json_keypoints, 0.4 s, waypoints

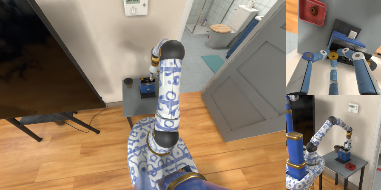R 553 -173 844, 0 0 -100, 39 92 0, 21, tips 0 -18 146, 17 9 146, -15 10 146. Base. Camera 7 127 1476, 53 -19 -83, -34 -94 0
{"arm": {"points": [553.4, -172.6, 964.1, 545.5, -191.4, 844.1, 561.5, -154.0, 844.0], "thumb": [0.0, -18.1, 146.2], "index": [16.7, 9.2, 145.8], "middle": [-15.1, 9.7, 145.9]}, "base": [0.0, 0.0, 0.000]}

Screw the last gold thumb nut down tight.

{"arm": {"points": [553.7, -172.6, 964.8, 541.1, -175.9, 844.8, 566.0, -169.6, 844.8], "thumb": [0.0, -8.3, 141.4], "index": [4.9, 3.2, 139.9], "middle": [-4.2, 0.8, 139.0]}, "base": [-0.1, 0.0, 0.000]}
